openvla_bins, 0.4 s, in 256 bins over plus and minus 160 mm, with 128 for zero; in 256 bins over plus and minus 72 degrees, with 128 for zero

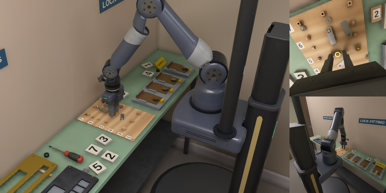R -141 68 1640, -1 82 57, 50 -49 72, 31. Base. Camera 1008, 2 -82 -57

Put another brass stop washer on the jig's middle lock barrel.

128 129 129 127 129 129 0 128 128 128
